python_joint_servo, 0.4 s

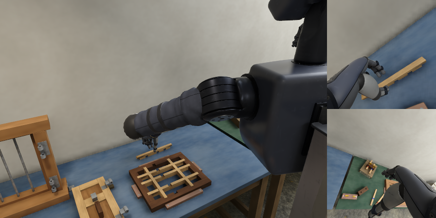R joints 120 68 -77 112 -90 97 -136, 460 -312 1485, 0 0 -100, 100 0 0, 96, tips 15 -12 123, 21 106 124, 4 106 125, -13 107 122, -28 104 102. L joints 48 47 -78 70 29 -44 74, 608 383 930, 0 0 -100, -91 -41 0, 31, tips 15 -24 124, 24 -70 125, 6 -70 125, -9 -41 66, -21 -39 60. Torso joints 930. Base. Camera -445 432 1653, 90 -10 -41, -13 -99 -4
right.servo_j([2.099, 1.186, -1.343, 1.949, -1.568, 1.698, -2.382])
right.gripper.move(0.096)
right.move_thumb(0.015, -0.012, 0.123)
right.move_index(0.021, 0.106, 0.124)
right.move_middle(0.004, 0.106, 0.125)
right.move_ring(-0.013, 0.107, 0.122)
right.move_little(-0.028, 0.104, 0.102)
left.servo_j([0.843, 0.818, -1.363, 1.214, 0.503, -0.765, 1.293])
left.gripper.move(0.031)
left.move_thumb(0.015, -0.024, 0.124)
left.move_index(0.024, -0.070, 0.125)
left.move_middle(0.006, -0.070, 0.125)
left.move_ring(-0.009, -0.041, 0.066)
left.move_little(-0.021, -0.039, 0.060)
torso.move(0.930)
base.move(0.000, 0.000, 0.000)

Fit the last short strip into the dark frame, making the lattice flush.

right.servo_j([2.099, 1.185, -1.342, 1.949, -1.567, 1.698, -2.382])
left.servo_j([0.816, 0.782, -1.360, 1.149, 0.477, -0.724, 1.304])
left.move_ring(-0.010, -0.041, 0.066)
